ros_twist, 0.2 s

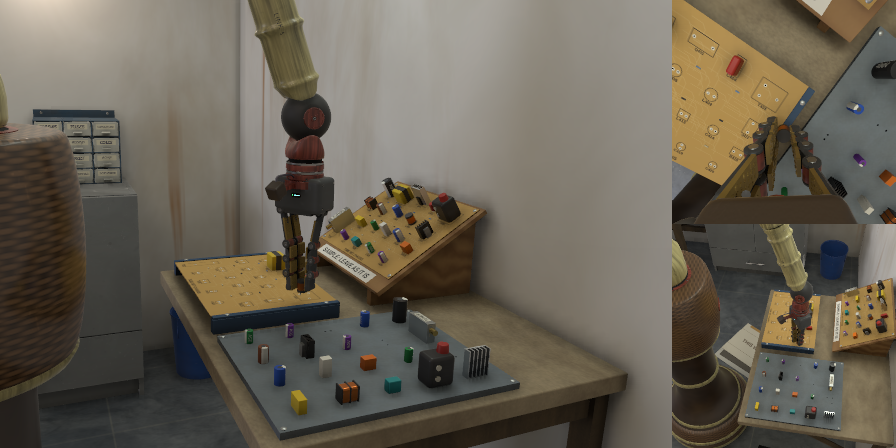R 516 -193 69, 0 -1 -100, 30 -95 1, 16. Camera -152 -984 412, 67 71 -23, 73 -68 4

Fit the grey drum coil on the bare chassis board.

twist: {linear: {x: 0.030, y: 0.221, z: -0.003}, angular: {x: -0.03, y: 0.01, z: 1.73}}
gripper: {position: 0.009}
